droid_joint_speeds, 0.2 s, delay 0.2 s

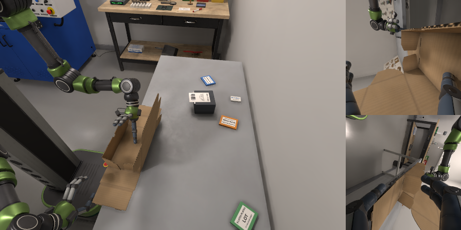R joints 33 -4 99 34 -94 -125, 427 -230 36, 13 93 -35, -32 37 87, 74, tips 0 -46 146, 12 45 147, -12 45 147. L joints -4 6 95 35 -87 -85, 527 -4 100, 9 -97 -24, 16 25 -96, 126, tips 0 90 138, 12 -101 129, -12 -101 129. Torso joints 682. Base. Camera 803 -412 753, -11 65 -75, 99 17 0

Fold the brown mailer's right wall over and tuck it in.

[-0.01, 0.04, 0.12, 0.00, -0.12, 0.10, 0.41, 0.000, 0.000, 0.000, 0.000, 0.000, 0.000, 0.000, 0.000, 0.000, 0.00, 0.00, 0.00, 0.00, 0.00, 0.00, 0.00, 0.000, 0.000, 0.000, 0.000, 0.000, 0.000, 0.000, 0.000, 0.000, 0.000, 0.000, 0.000, 0.00]
